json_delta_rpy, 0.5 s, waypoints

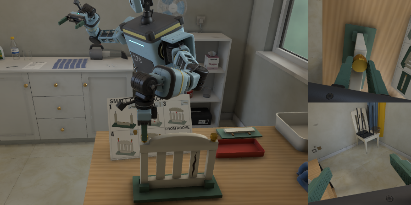R 450 -261 540, 81 51 -29, 55 -83 9, 110. L 472 628 274, -1 1 -100, -52 -85 0, 27. Base. Camera 912 1336 812, -51 -75 -43, -83 55 3

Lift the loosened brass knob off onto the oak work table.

{"right": {"position": {"x": 0.3, "y": 0.2, "z": -0.2}}, "left": {"position": {"x": 0.4, "y": -0.1, "z": 0.7}, "rotation": {"roll": -0.1, "pitch": -0.1, "yaw": 25.3}, "grip": 0.15}, "base": {"forward": -0.2, "left": 0.0, "turn_left": 0.0}}
